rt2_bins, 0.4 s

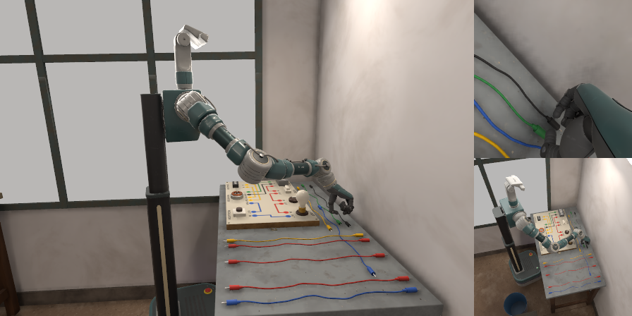R 624 -356 833, -13 -22 -97, 98 -20 -8, 9, tips 18 29 106, 18 64 108, 6 43 74, -10 41 66, -21 39 60. Base. Camera -75 -1246 1323, 27 94 -22, 96 -28 -2

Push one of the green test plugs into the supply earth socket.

0 122 128 105 128 128 128 230 128 128 128 128 128 128 128 128 128 128 128 128 128 128 128 128 128 128
